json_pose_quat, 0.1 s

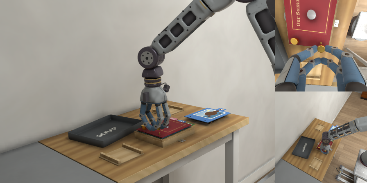R 749 182 77, 0 0 -100, -99 -14 0, 15, tips 19 -15 147, 18 16 146, -18 5 143, -18 -7 143. Base. Camera -68 998 492, 72 -65 -24, -68 -73 -6
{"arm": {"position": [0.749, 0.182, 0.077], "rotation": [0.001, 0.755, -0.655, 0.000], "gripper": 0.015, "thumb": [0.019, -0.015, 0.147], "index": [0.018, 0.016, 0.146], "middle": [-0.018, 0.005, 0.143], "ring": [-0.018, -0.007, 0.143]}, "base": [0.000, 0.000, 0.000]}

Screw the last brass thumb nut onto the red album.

{"arm": {"position": [0.752, 0.178, 0.065], "gripper": 0.000, "thumb": [0.019, -0.002, 0.141], "index": [0.018, -0.001, 0.139], "middle": [-0.018, -0.002, 0.139], "ring": [-0.018, 0.001, 0.139]}}
